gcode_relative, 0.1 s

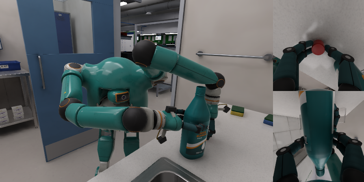R 425 326 1049, -40 89 -21, -91 -40 0, 62, tips 0 -40 145, 12 39 146, -12 40 146. L 322 426 937, -1 0 -100, 100 -3 -1, 28, tips 0 24 145, 12 -22 146, -12 -21 146. Camera 905 120 1299, -96 0 -29, -1 100 2

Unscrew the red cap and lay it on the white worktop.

T1 G91 G1 X0.0 Y0.0 Z0.0 A0.0 B0.0 C0.0 S47.4
T2 G91 G1 X0.1 Y-0.3 Z-3.4 A0.1 B-0.1 C-0.2 S13.0
